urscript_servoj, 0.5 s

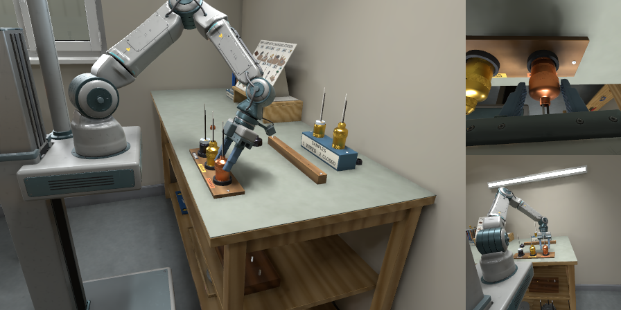R joints -22 48 -53 112 21 63 -52, 402 -157 71, -49 -8 -87, 17 -99 0, 53. Torso joints 551. Base. Camera 215 -931 432, 25 89 -39, 97 -26 2
servoj([-0.3906, 0.8298, -0.9229, 1.9547, 0.3656, 1.1036, -0.9011])
rq_move(132)
set_torso([0.551])
set_base([0.000, 0.000, 0.0000])

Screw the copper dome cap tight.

servoj([-0.4844, 0.7832, -0.9168, 2.0381, 0.2409, 0.9317, -1.0777])
set_base([0.000, 0.000, 0.0002])
